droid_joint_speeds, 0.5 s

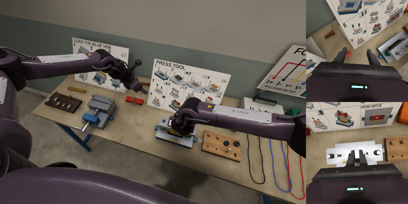R joints 76 13 -108 91 -61 -43 -17, 499 5 977, 49 0 -87, 0 -100 0, 13. L joints 84 56 -107 86 -36 4 -99, 615 252 1042, 41 -35 -84, -64 -77 1, 63. Torso joints 915. Base. Camera 128 26 1618, 57 19 -80, 32 -95 0

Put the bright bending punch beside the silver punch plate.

[-0.01, 0.01, -0.01, 0.00, 0.02, 0.00, -0.01, 0.75, 0.00, 0.00, 0.00, 0.00, 0.00, 0.00, 0.00, 0.43, 0.000, 0.000, 0.000, 0.000]
